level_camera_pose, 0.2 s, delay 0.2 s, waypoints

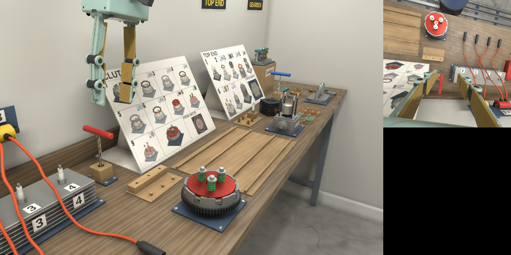R -173 180 666, -8 99 -12, -54 -15 -83, 70. Camera 1250, 1 36 93, 100 -2 0
R457545416492599488446485417070

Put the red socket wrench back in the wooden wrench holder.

done
